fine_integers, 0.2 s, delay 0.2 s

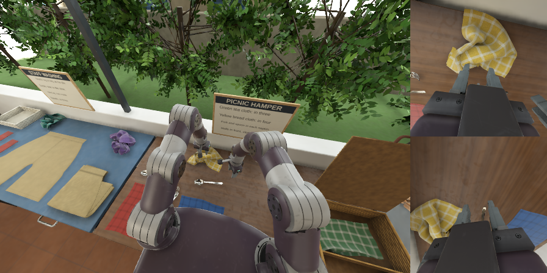R 449 -38 103, -1 0 -100, -86 -50 1, 43. L 537 174 126, 18 -1 -98, 0 -100 1, 42. Base. Head 15 48. Camera 20 21 882, 64 17 -75, 26 -97 0
44907,-3821,10293,27197,-15647,-66,4268,53712,17432,12638,31202,12,2875,4207,0,0,0,2618,8389

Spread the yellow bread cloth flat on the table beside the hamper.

47711,444,8305,24397,-19880,-149,4268,58618,18969,11189,31188,73,3787,4207,-3,-9,-1,2615,8389
